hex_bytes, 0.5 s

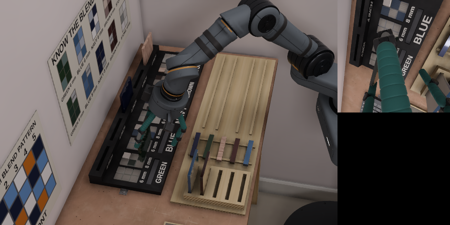R -120 1182 1114, -33 94 10, 67 16 72, 117. Base. Camera 1309, -4 70 71, 100 6 0

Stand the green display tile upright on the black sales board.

B0D4299DF80080080023D800800800
